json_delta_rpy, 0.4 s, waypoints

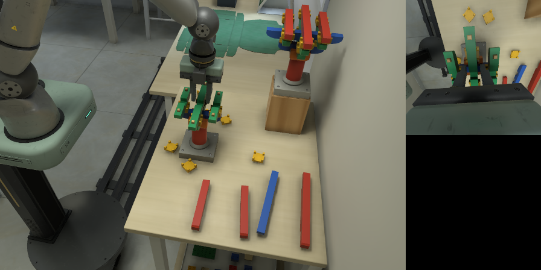R 509 135 945, -2 0 -100, 100 2 -2, 31. Base. Camera 658 -592 1524, -14 70 -70, 98 20 1

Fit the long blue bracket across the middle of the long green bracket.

{"arm": {"position": {"x": 39.4, "y": -25.3, "z": 35.5}, "rotation": {"roll": 0.0, "pitch": -0.2, "yaw": -1.0}}, "base": {"forward": 0.0, "left": 0.1, "turn_left": 0.0}}
